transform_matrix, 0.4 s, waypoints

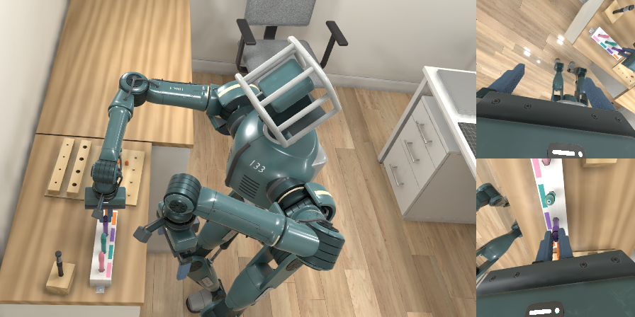R 491 -91 136, 0 0 -100, 96 -28 0, 12. L 439 253 451, 0 0 -100, 0 -100 0, 110. Base. Camera 734 791 1428, -41 -55 -72, -89 42 19
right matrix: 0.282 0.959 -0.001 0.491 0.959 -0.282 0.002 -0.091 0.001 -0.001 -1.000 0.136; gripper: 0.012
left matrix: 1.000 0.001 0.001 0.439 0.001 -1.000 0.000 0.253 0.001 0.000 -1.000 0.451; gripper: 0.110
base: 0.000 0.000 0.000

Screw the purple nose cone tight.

right matrix: 0.300 0.954 -0.002 0.491 0.954 -0.300 0.002 -0.091 0.001 -0.003 -1.000 0.135; gripper: 0.027
left matrix: 1.000 0.000 0.001 0.440 0.000 -1.000 0.000 0.254 0.001 0.000 -1.000 0.451
